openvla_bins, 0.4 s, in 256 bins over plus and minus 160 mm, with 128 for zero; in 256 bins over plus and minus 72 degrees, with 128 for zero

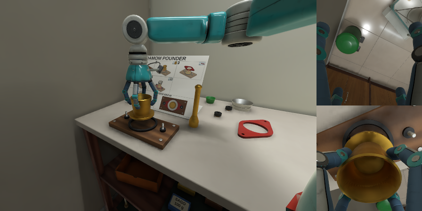R -62 -13 420, 0 92 38, -14 38 -92, 62, tips 0 -39 122, 39 0 123, 0 36 123, -37 0 123. L -422 -19 -101, 0 92 39, 77 -24 59, 126, tips 0 73 123, 73 0 123, 0 -73 123, -73 0 123. Base. Head -40 23. Camera 263, 0 -92 -39

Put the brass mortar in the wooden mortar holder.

129 144 136 128 128 128 96 128 128 128 128 128 128 128 128 128 128 128 128 128 128 128 128 128 128 255 128 128 128 128 128 128 128 128 128 128 128 128 128 128 128 128 128
